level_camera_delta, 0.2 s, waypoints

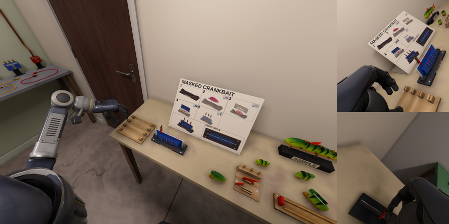R 818 538 61, 0 100 0, 95 0 -30, 0, tips 16 37 123, 16 55 125, 7 45 63, -10 43 56, -22 41 51. L -233 450 444, 31 94 14, -85 34 -40, 30, tips 15 -24 124, 24 -69 125, 6 -70 125, -10 -40 66, -21 -39 60. Base. Camera 614, 0 67 74, 100 0 0

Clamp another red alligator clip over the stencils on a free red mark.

R500493500t503518493i504480491m500500500r500500501l501499501 L500500500t500500500i500500500m500500500r500500500l501500500
